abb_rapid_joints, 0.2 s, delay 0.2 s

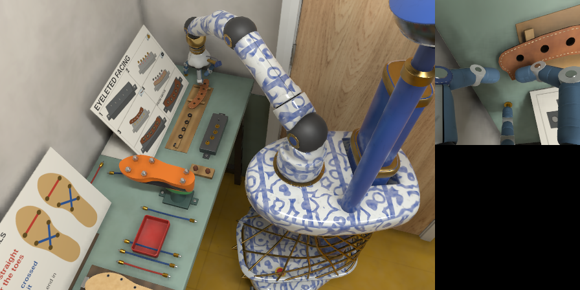R joints 57 59 -4 67 1 55 -84, 349 -510 24, -4 -1 -100, 91 40 -4, 62, tips 0 -19 132, 17 10 133, -68 39 147. Torso joints 530. Base. Camera 328 662 1178, -1 -58 -81, -100 7 -3
MoveAbsJ [57.3,58.5,-4.0,67.4,1.3,54.9,-84.0], vmax, fine, tool0;
g_MoveTo 62.1;
Set_thumb [0.0,-19.3,132.4];
Set_index [17.0,9.6,132.7];
Set_middle [-67.9,39.3,146.8];
Set_torso [529.8];
Set_base [0.0,0.0,0.0];

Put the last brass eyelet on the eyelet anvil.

MoveAbsJ [58.2,55.6,-4.7,73.6,1.7,52.8,-83.1], vmax, fine, tool0;
g_MoveTo 63.6;
Set_index [17.3,10.1,132.7];
Set_middle [-69.9,39.3,147.8];
